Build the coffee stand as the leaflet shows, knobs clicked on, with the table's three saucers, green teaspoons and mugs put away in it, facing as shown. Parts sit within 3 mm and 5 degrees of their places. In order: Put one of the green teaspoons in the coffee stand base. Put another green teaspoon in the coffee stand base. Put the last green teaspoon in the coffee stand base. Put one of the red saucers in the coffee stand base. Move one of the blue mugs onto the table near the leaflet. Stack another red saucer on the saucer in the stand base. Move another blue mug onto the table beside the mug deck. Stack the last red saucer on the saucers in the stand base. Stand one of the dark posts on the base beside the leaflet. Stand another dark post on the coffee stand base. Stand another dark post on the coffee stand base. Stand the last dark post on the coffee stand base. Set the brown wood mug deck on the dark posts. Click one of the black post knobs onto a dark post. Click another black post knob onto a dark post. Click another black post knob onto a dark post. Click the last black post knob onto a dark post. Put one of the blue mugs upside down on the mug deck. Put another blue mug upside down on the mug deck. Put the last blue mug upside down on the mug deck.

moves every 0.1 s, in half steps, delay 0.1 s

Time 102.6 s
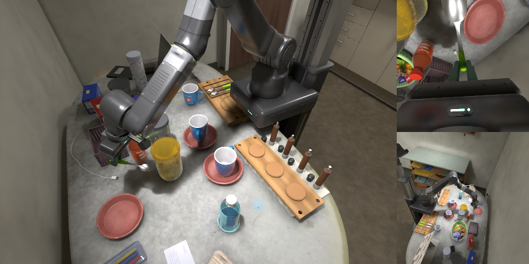C547 R432639359467595498462485408016e514524398

R564442599493540487500
R566450603493542487500
R569462607493544487500
R573476611493546485500
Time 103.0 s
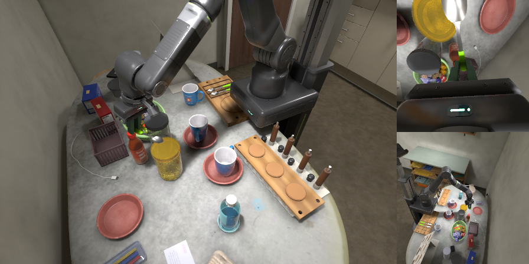C547 R446628381476597501435485426016e525510413

R573488613495548486500
R573494613497548486500
R573498611499548486500
R573498611499548486500
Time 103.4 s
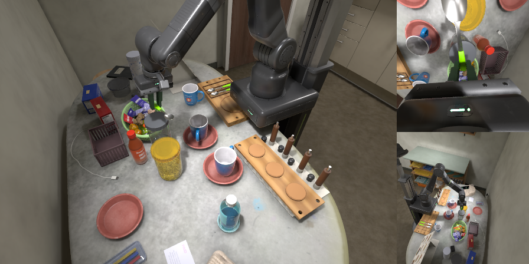C547 R462625405487599503412490454016e533502426

R573498613501548488500
R573500613503548488500
R573500611503548488500
R573500611503548490500
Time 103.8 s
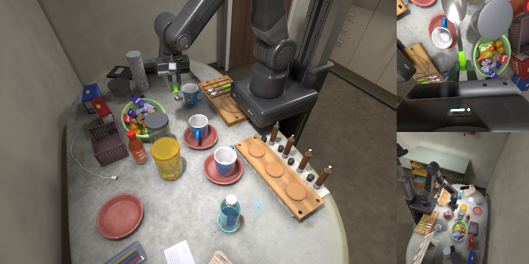C547 R478625429498600506401499489016e541498437

R573502613505548490500
R573506611507546489500
R573516609509546489500
R571526609511546489500
